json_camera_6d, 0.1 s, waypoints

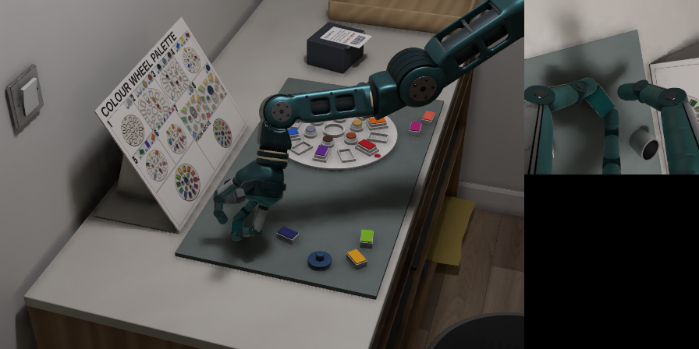R -59 94 1697, -51 69 52, -40 -72 56, 33, tips 0 -29 152, 15 9 148, -24 14 152. Base. Camera 1121, -3 -81 -58
{"arm": {"position": [-0.059, 0.094, 1.697], "rotation": [-0.764, -0.081, -0.640, -0.397, -0.724, 0.565], "gripper": 0.033, "thumb": [0.000, -0.029, 0.152], "index": [0.015, 0.009, 0.148], "middle": [-0.024, 0.014, 0.152]}, "base": [0.000, 0.000, 0.000]}

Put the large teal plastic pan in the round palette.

{"arm": {"position": [-0.044, 0.043, 1.727], "rotation": [-0.820, -0.133, -0.557, -0.268, -0.770, 0.578], "gripper": 0.019, "thumb": [0.000, -0.020, 0.149], "index": [0.015, 0.009, 0.148], "middle": [-0.014, 0.008, 0.148]}, "base": [0.001, 0.000, 0.000]}
